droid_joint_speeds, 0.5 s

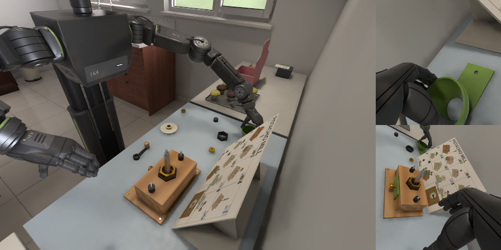R joints 115 89 -111 114 109 -60 -28, 437 -344 272, 0 0 -100, 66 75 0, 81, tips 13 -10 103, 18 89 104, 3 90 105, -11 90 102, -24 88 86. L joints 75 38 -106 50 102 -26 -7, 674 320 51, 0 0 -100, -97 25 0, 78, tips 13 7 104, 18 -83 106, 3 -84 105, -11 -79 102, -24 -79 90. Torso joints 769. Base. Camera 771 -409 591, -42 67 -62, 83 56 4

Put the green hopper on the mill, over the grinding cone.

[0.00, 0.00, 0.00, 0.00, 0.00, 0.00, 0.00, 0.00, 0.000, 0.000, 0.000, 0.000, 0.000, 0.000, 0.000, 0.000, 0.000, 0.000, 0.000, 0.000, 0.000, 0.000, 0.000, 0.49, 0.39, -0.36, 0.94, -0.71, -0.06, 0.97, 0.21, 0.000, 0.000, 0.000, 0.000, -0.002, 0.000, 0.000, 0.000, 0.000, -0.001, 0.002, 0.000, 0.000, 0.000, 0.000, 0.000, 0.000, 0.000, 0.000]
